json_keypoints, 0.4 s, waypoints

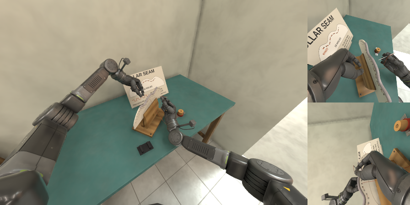R 599 100 200, 38 69 61, 92 -19 -35, 0, tips 15 40 124, 16 54 126, 7 44 70, -10 41 63, -21 40 57. L 613 231 196, -32 -56 -76, -95 19 26, 1, tips 15 -35 125, 16 -59 125, 7 -44 74, -9 -40 66, -21 -39 59. Base. Head 14 35. Camera 123 24 578, 73 20 -65, 25 -97 -2
{"right": {"points": [552.8, 17.0, 126.0, 589.6, 101.7, 203.3, 607.9, 97.8, 196.2], "thumb": [15.1, 40.4, 124.3], "index": [16.3, 53.6, 125.7], "middle": [6.5, 43.8, 70.2], "ring": [-9.5, 41.1, 62.8], "little": [-21.0, 40.1, 56.8]}, "left": {"points": [651.6, 298.7, 287.0, 602.9, 233.3, 198.3, 622.5, 229.4, 192.9], "thumb": [15.5, -35.4, 124.6], "index": [15.7, -58.7, 125.4], "middle": [6.7, -43.6, 74.4], "ring": [-9.5, -40.2, 66.0], "little": [-21.4, -39.3, 59.2]}, "base": [0.0, 0.0, 0.000], "head": [0.249, 0.618]}

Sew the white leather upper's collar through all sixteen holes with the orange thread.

{"right": {"points": [541.3, 40.1, 123.0, 581.0, 119.0, 204.9, 599.1, 115.3, 197.2], "thumb": [15.6, 43.6, 123.3], "index": [16.4, 50.3, 124.7], "middle": [6.5, 43.7, 70.1], "ring": [-9.6, 40.7, 63.2], "little": [-20.7, 40.1, 56.8]}, "left": {"points": [651.7, 298.3, 287.0, 603.2, 232.9, 198.2, 622.3, 229.1, 192.9], "thumb": [15.3, -35.5, 124.6], "index": [15.6, -58.7, 125.4], "middle": [6.6, -43.6, 74.6], "ring": [-9.5, -40.2, 65.4], "little": [-21.3, -39.3, 59.2]}, "base": [-0.1, -0.1, 0.000]}
